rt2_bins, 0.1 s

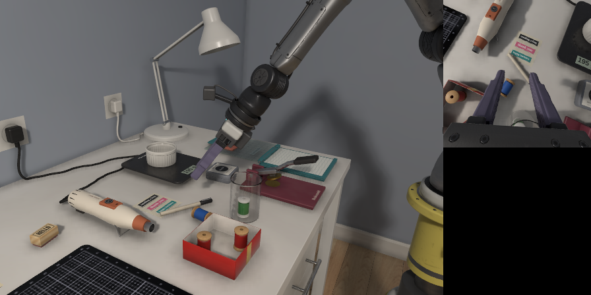R 490 194 118, 54 19 -82, 34 -94 1, 41. Camera 125 757 432, 45 -81 -37, -87 -49 3

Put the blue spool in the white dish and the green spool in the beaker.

0 125 130 126 128 130 120 125
